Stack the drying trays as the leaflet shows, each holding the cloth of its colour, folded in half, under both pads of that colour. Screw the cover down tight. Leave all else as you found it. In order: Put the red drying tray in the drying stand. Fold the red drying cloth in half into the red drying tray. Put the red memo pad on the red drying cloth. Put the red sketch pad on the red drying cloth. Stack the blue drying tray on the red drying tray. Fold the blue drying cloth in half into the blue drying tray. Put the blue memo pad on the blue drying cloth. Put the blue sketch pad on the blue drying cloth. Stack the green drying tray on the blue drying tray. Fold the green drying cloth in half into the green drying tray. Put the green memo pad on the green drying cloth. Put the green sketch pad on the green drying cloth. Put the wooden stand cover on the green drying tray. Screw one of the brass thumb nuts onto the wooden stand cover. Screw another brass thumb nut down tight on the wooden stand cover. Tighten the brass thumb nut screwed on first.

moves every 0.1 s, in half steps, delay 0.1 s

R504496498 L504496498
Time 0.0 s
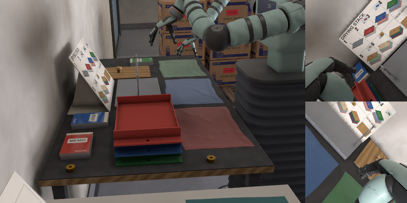C523 R545623705500600500400500492081t513490603i518589604m503590605e617528727 L509577591500600500600500508081t513510603i518411604m503411605e555560526

E509503
E533510
E566519
E599528
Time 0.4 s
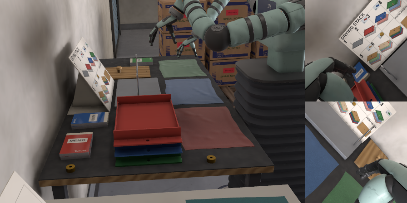C523 R545623705501600500400501492081t513490603i518589604m503590605e617528727 L509577591500600500600500508081t513510603i518411604m503411605e555560526

E622535
L501498498 E631537
E625536
E603530
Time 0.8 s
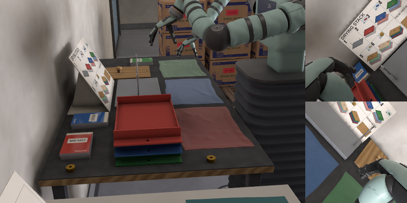C523 R545623705501600500400501492081t513490603i518589604m503590605e617528727 L509577591500600500600500508081t513510603i518411604m503411605e555560526

E569520
hold
hold
hold
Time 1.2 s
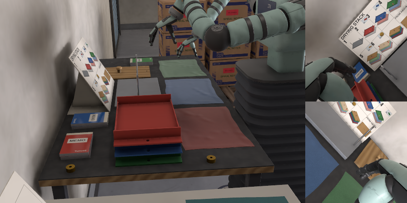C523 R545623705501600500400501492081t513490603i518589604m503590605e617528727 L509577591500600500600500508081t513510603i518411604m503411605e555560526

hold
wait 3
R503494499 L503496497
hold
Re502500496 Le497502503
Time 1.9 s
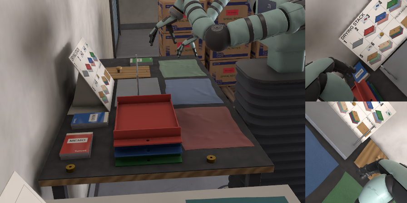C523 R545623705501600500400501492081t513490603i518589604m503590605e617528727 L509577591500600500600500508081t513510603i518411604m503411605e555560526

Re510506498 L503496499e494506504
R503496499e517518501 Le492506503
Re525526503 Le490504502
R503494499e527530504 L503494497e490506502
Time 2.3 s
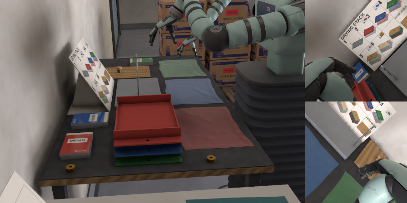C523 R545623705501600500400501492081t513490603i518589604m503590605e620531727 L509577591500600500600500508081t513510603i518411604m503411605e553561527

Re530534503 Le488508501
R501492498e530540503 Le487506500
Re532546502 Le486508502
Re532550502 Le486506502
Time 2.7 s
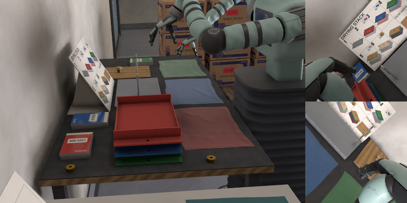C523 R545623705501600500400501492081t513490603i518589604m503590605e627540727 L509577591500600500600500508081t513510603i518411604m503411605e551563526

Re529550500 Le484504501
Re528550497 Le485502500
Re526552496 Le485502500
Re522550495 Le485502500
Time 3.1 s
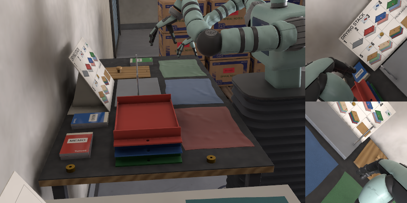C523 R545623705501600500400501492081t513490603i518589604m503590605e634552727 L509577591500600500600500508081t513510603i518411604m503411605e547564526

R503496499e520550494 L503494497e485502500
Re519550493 Le487502500
Re514548493 Le487502500
R503496497e512546492 Le488502501
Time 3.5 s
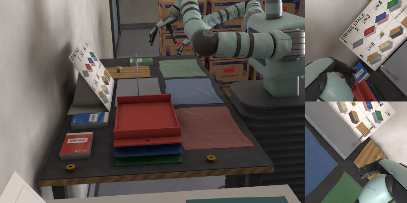C523 R545623705501600500400501492081t513490603i518589604m503590605e638563725 L509577591500600500600500508081t513510603i518411604m503411605e544564526

Re510544492 Le488502501
Re506544492 Le490504502
Re504542491 Le490506502
Re501536492 L503498499e492504503
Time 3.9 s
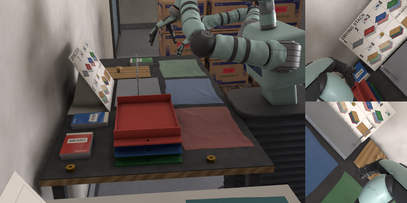C523 R545623705501600500400501492081t513490603i518589604m503590605e640573723 L509577591500600500600500508081t513510603i518411604m503411605e542564526

R503498499e501534494 Le495506502
R503498499e501530494 Le495506502
Re498526495 L503498497e495508502
Re497522497 Le495508502
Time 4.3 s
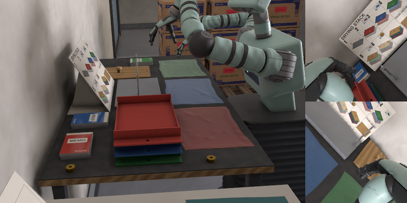C523 R545623705501600500400501492081t513490603i518589604m503590605e640580721 L509577591500600500600500508081t513510603i518411604m503411605e541565526

R501498498e497516497 Le497506503
Re495514498 L503500497
hold
L501500498
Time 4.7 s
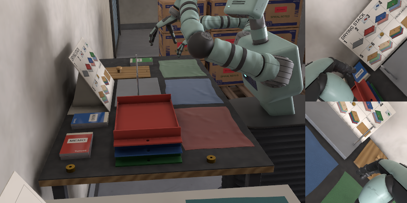C523 R545623705501600500400501492081t513490603i518589604m503590605e640583721 L509577591500600500600500508081t513510603i518411604m503411605e541565526

Re496504500 Le497508503
hold
R501500498
hold
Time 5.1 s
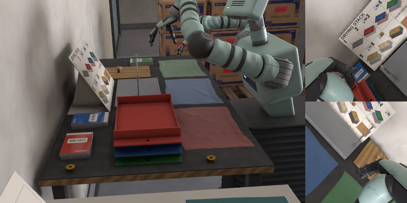C523 R545623705500600500400501492081t513490603i518589604m503590605e640583720 L509577591500600500600500508081t513510603i518411604m503411605e540565526

hold
hold
R500498496
R494500489498496504500e490512507
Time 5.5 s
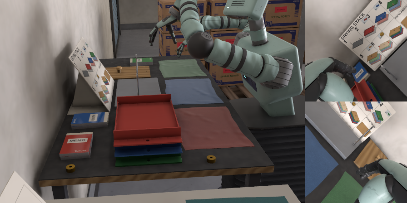C523 R545623704501600500400501492081t513490603i518589604m503590605e640583721 L509577591500600500600500508081t513510603i518411604m503411605e540566526

R485502480496490505500e481526513
R478504472495486506500e468536516
R469504462494482508500e459544518
R461500449492476512500e445552519
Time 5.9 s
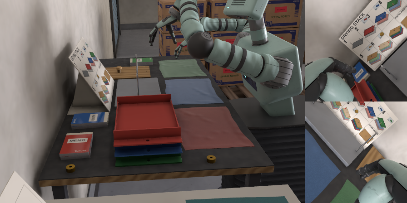C523 R539624699496600496402495482081t513490603i518589604m503590605e635591724 L509577591500600500600500508081t513510603i518411604m503411605e540566526

R457494441494472513500e441550519
R454488433496468514500e426548517
R454482428498466514500e419544514 L503498497
R454474426501466518500e417532508
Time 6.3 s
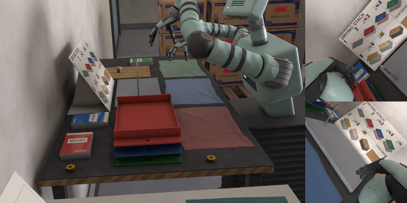C523 R528622685488599491410485460081t513490603i518589604m503590605e619601727 L509577591500600500600500508081t513510603i518411604m503411605e540565526

R458468428505466518500
R463464431507466519500
R470460436509470519500
R477460445511474518500
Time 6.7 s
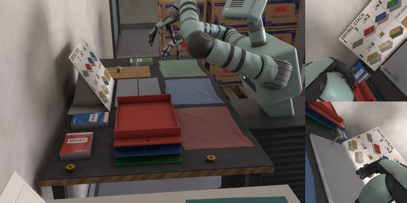C523 R519615670476597493425477438081t513490603i518589604m503590605e604597728 L509577591500600500600500508081t513510603i518411604m503411605e540566526

R481462454510478516500
R483466464509484513500e441516495
R488472473508488510500e431566493 Le496504500
R495478478505490509500e451538491
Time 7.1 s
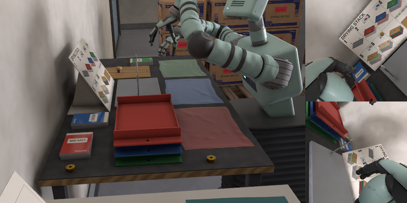C523 R514608662468595497436476427081t513490603i518589604m503590605e592599727 L509577591500600500600500508081t513510603i518411604m503411605e541565526

R499488488503494503500e478506495
R502490495501498503500
hold
hold
